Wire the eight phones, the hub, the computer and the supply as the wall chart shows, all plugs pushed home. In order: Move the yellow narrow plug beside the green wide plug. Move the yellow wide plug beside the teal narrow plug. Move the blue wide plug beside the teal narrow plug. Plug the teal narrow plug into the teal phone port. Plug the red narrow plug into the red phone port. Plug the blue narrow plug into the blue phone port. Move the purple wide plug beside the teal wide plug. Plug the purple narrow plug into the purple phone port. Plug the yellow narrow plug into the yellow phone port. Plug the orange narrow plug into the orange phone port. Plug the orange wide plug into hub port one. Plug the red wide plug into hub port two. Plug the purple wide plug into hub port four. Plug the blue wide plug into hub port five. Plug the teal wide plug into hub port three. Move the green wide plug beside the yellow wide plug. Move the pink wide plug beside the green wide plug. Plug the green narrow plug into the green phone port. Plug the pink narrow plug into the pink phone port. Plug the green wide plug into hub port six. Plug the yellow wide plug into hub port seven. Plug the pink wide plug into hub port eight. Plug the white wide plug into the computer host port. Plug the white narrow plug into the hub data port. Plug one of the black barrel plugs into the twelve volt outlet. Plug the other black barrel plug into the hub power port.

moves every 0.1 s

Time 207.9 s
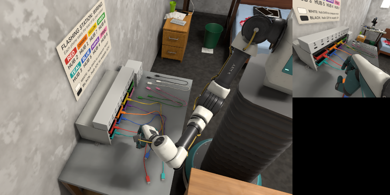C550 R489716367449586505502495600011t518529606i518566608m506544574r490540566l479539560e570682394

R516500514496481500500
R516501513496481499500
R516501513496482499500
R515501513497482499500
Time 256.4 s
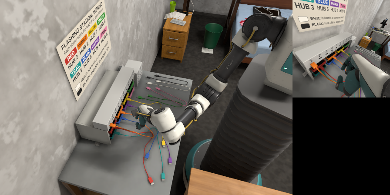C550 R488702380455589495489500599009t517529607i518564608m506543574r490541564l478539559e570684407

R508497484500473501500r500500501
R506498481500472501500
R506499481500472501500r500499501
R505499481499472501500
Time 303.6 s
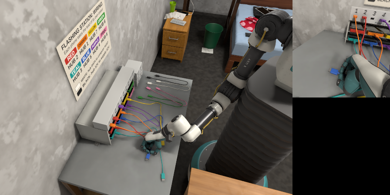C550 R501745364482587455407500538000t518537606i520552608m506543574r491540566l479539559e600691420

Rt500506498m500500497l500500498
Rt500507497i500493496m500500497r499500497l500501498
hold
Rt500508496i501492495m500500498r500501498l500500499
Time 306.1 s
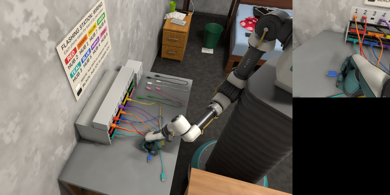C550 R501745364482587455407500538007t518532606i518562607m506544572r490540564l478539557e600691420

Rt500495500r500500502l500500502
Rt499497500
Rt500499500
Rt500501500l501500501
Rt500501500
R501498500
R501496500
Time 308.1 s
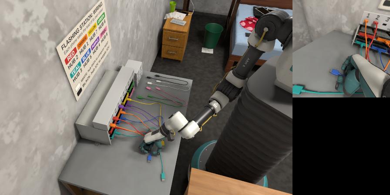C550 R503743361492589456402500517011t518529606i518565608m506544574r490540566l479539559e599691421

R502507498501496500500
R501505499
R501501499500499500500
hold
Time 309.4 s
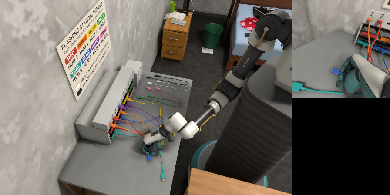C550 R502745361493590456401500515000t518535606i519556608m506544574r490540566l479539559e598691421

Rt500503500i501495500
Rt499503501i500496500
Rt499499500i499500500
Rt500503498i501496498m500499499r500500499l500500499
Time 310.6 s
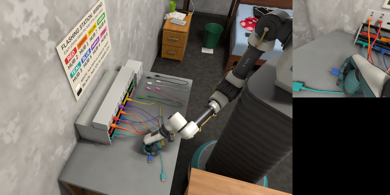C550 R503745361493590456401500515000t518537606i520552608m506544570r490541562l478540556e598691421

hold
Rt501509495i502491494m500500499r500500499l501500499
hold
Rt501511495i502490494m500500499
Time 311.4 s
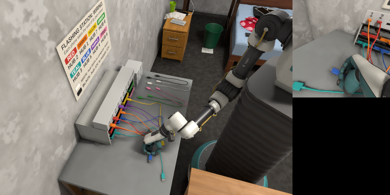C550 R503744361494590457401500515000t518537606i519552608m507544568r490541560l479540554e598691421

R509474504500505500500t501512493i502488492m500500497r499501498l500501498
R517473508500510500500t501510495i502490494r499501497
R522476513501515500500t501512493i502488492m500501498l500501498
R520476519501518500500t502514492i503486490m500501498
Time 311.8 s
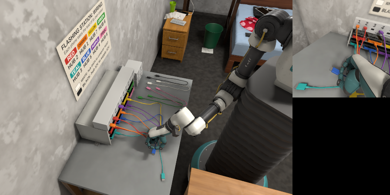C550 R507735364489590458403500525000t518537606i519552609m507544565r490543557l478541552e606693423

R514476522500519500500t502516491i503485489
R508475526500519500500t502517490i503484488l500500499
R504475527500518500500t502517489i504483487
R503476528501518500500t502518489
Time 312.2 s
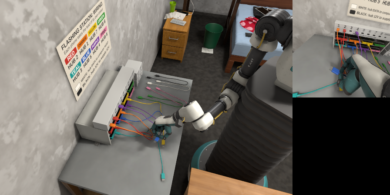C550 R512723376477590463415500553000t518538607i519552609m507545563r490543557l478542551e611694425

R503476527501518500500t502519488i504482486l501500500
R503475527500518500500t503519488
R502473526500518500500t503520487i505481485
R499470525501519500500
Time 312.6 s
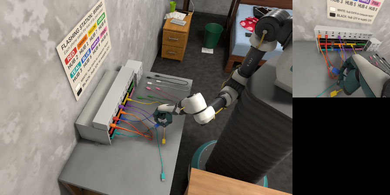C550 R513713388468590470432500573000t517538607i519552609m507545563r490543557l478542551e609694428

R495469522501520500500
R487476520501521500500
R480486520501522500500
R477493520501522500500
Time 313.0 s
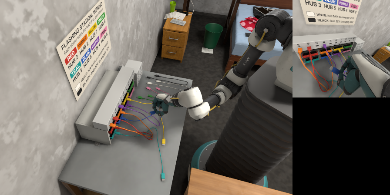C550 R508704397460590481456500590000t517538607i519552609m507545563r490543557l478542551e599692426

R478495520500521500500t502516489i504484487m500500499r500501499
R479496518500520499500t502512493i503487491m500501499r500501498l500501499
R480498515501519498500t501510495i502489493
R481500511501519498500r500500499
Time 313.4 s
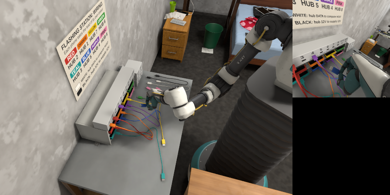C550 R499703405458590492481500598000t517538607i519552609m507545562r490544555l478542550e586687425

R482502508501518497500t501510494
R482503505500517497500
R483503504500517497500
R483503505500517497500
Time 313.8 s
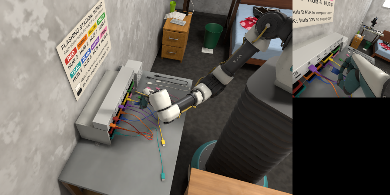C550 R491705409461592503507500600000t518537607i520552609m507546562r490543555l478543550e575681418

R483502505500516497500
R484501504500513498500
R487499503500509499500t502512493i502488491m500499501r500500501l500499501
R494498502t501510494i501489492
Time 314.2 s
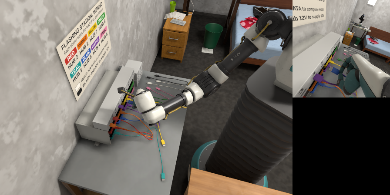C550 R483707411466593512530499596000t518538607i520552609m507546562r490543555l478542550e565672412

R499497501500501500500
hold
hold
hold
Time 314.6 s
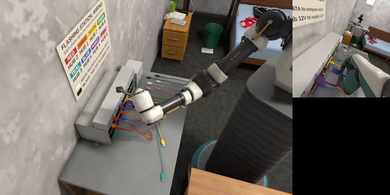C550 R483707411467594512531499595000t518537607i520552609m507545563r490543556l478542551e565672412

R501499500
hold
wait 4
R502497500
hold
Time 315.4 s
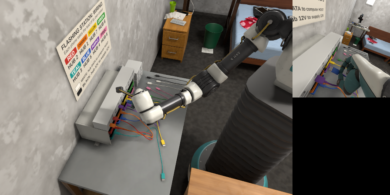C550 R483707411467594512530499595000t518537607i520552609m507545563r490543556l478542551e565672412

R502498500
hold
R502498500
hold
R500498501499500498500
R498498501498500497500
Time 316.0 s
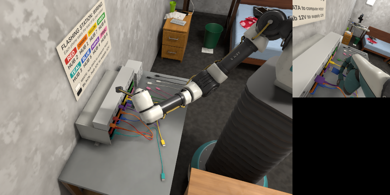C550 R483707412468594511530499595000t518537607i520552609m507545563r490543556l478542551e564671412

R497498502497500496500
R497499502497499495500
R497499502497499495500
R497498502497499496500
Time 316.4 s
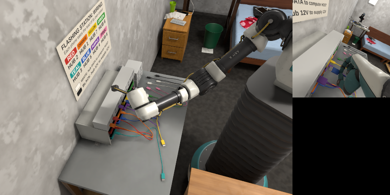C550 R481707412475596507530501596000t518537607i520552609m507545563r490543556l478542551e561669412

R497497501497499495500
R497498502498499495500
R496498502498500496500
R496499502
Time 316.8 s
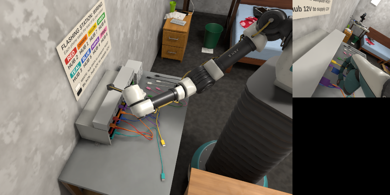C550 R479708413481598503529502596000t518537607i520552609m507545563r490543556l478542551e558665411

R496498501499500499500
R497498502
R496497502
R497497501
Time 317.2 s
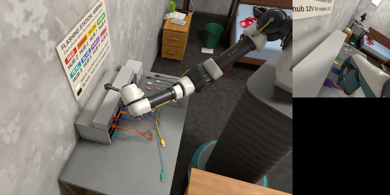C550 R477708413482598503529503596000t518537607i520552609m507545563r490543556l478542551e556662410

R498497501t501511493
Rt502513492i502487490
Rt502515491i502485489
Rt503517489i503483487
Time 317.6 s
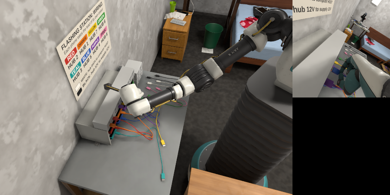C550 R477708413482598503529503596000t517538607i519552609m507545563r490543556l478542551e556662410

Rt503520487i504481485
R498497502t504521486i505480483
R496497502
R495497503
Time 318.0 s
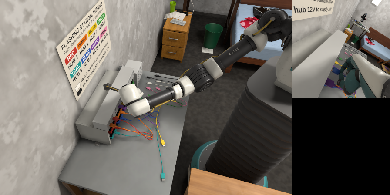C550 R476708413482598503529503596000t516538607i519552609m507545563r490543556l478542551e555661409

R494497504
hold
R495497503
hold
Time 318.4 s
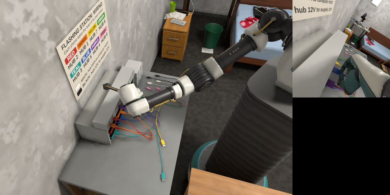C550 R476708414482598503529503596000t516538607i519552609m507545563r490543556l478542551e555660409

hold
hold
R495497503497500501500
R495497503494500502500
R495497503493500503500
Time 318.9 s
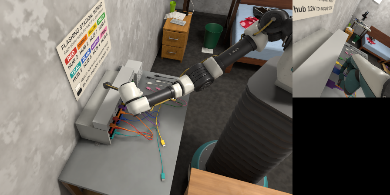C550 R476708414481598499528507596000t516538607i519552609m507545563r490543556l478542551e555661411

R495497503494500503500
R494497503500500501500
R494496502506501499500
R494496501509501498500
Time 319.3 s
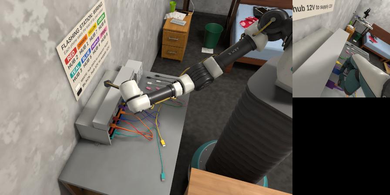C550 R476708414480598497528509596000t515538607i519552609m507545563r490543556l478542551e555661411

R495497501509500497500
R497497501509500498500
R496497501508500499500
R496497502503500500500
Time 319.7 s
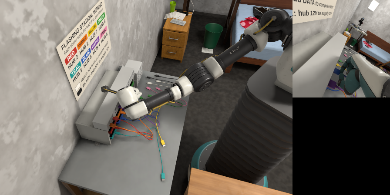C550 R475707414483598509529496596000t515538606i519552609m507545563r490543556l478542551e553655405

R496497503497500501500
R495498504494500502500
R495498504494500502500
R495497504496500502500
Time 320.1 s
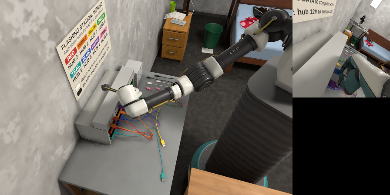C550 R475707414482598504528501596000t515538606i519552609m507545563r490543556l478542551e553657407

hold
R495498503
hold
Rt505520487i505481484
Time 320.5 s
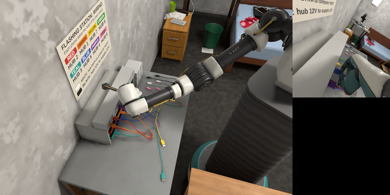C550 R475707414482598503528502596000t515538606i519552609m507545563r490543556l478542551e554658408

R497498502t504514491i503487489m500500502r500499501l501500501
R499498502t503502498i500502496m500500504r500499503l501499503
R501498502t502492501i499512499m500498508r500498508l501498507
R503497501t502489502i498513499m500499509r500498507l500499504
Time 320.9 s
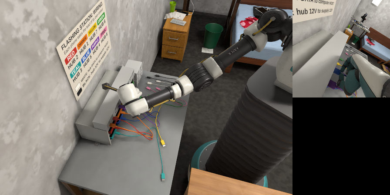C550 R475708414481598503529502596002t516535606i518559607m507543569r490541562l478540556e554659409

R505497500t502488503i498512501
R507497498t503492501i500504500r500500502l500500502
R508495497t502496499r500500502
R509492497i500498500
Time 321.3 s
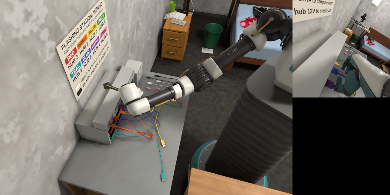C550 R476706414481598503529503596015t519525607i518566607m507544574r490541566l478540558e556662410

R509489498501500504500t499502499l501500501
R511488499502500507500t499503500
R512488498503500510500t499503500
R512489497504500512500l500499501
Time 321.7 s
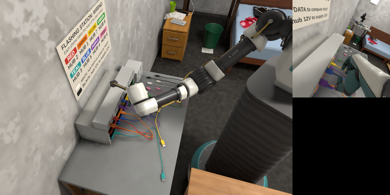C550 R480703413473596505528503596012t518528606i517565608m507544574r490540566l479540559e560668413

R511491495503499513500
R510492491503496512500
R506494485502490508500
R503497479501485503500
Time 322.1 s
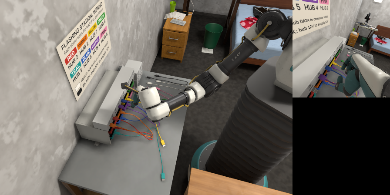C550 R482700408457590505518503598011t518529606i517565608m507544574r490540566l478539560e568675414

R500498476501483501500
R500499475501482501500
R500498476500482501500
R500498476500482501500
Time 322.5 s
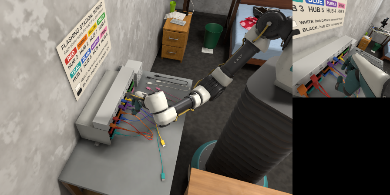C550 R482700397456590495492502600011t517529606i518565608m507544574r490540566l478539560e572678411

R500498476500482501500
R500498476500482501500
R500498478500484501500
R500498481500486501500
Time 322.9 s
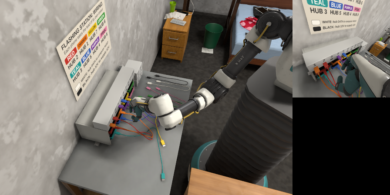C550 R481700387458589485468501595011t517529606i518565608m507544574r490540566l478539560e576679409

R501498486500489501500
R501498490500493501500
hold
R501498499499499500500
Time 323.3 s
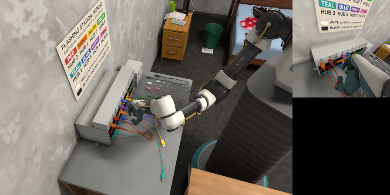C550 R481700383459589481460501592011t517529606i518565608m507544574r490540566l478539560e577680409

hold
hold
B500500501
B500500511
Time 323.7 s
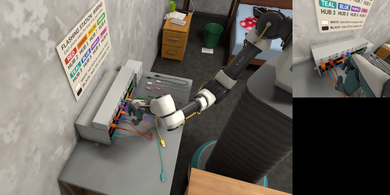C550 R481700383459589480459502591011t517529606i518565608m507544574r490540566l478539560e577680409

B499500527
B499500544
B499500554
B499500558
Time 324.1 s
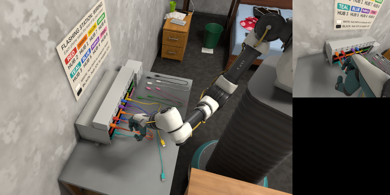C550 R485700359462589475447502585011t517529606i518565608m507544574r490540566l478539560e577680400

B498500553
B499500539
R502498501 B500500521
hold
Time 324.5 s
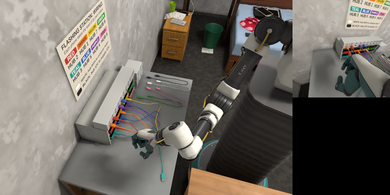C550 R490700343465589471439501579011t517529606i518565608m507544574r490540566l478539560e578680391

hold
hold
hold
R502499500500499500500
R506502501500495500500
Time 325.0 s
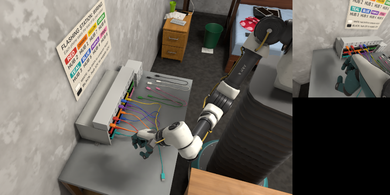C550 R490700343465589471439502579011t517529606i518565608m507544574r490540566l478539560e578680392

R512507502500490501500
R519513503500484501500
R525519503500478501500
R528521503499474501500
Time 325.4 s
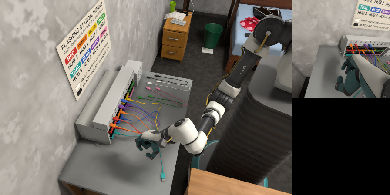C550 R496704344470589466426501567011t517529606i518565608m507544574r490540566l478539560e584686401

R529521503499473500500
R529522503500473500500
R528523503500473501500
R527527503499474501500
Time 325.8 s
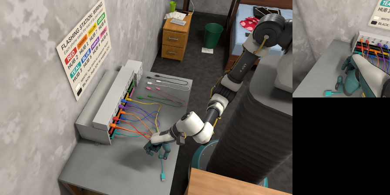C550 R509716345487589456404500529011t517529606i518565608m507544574r490540566l478539560e592691418

R524532503499476500500
R517534502499482500500
R510534502499488500500
R505526501500494500500
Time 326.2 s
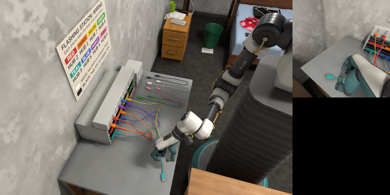C550 R517730346499588453400500502011t517529606i518565608m507544574r490540566l478539560e596692428

R502518501500497500500
R501508500
hold
hold
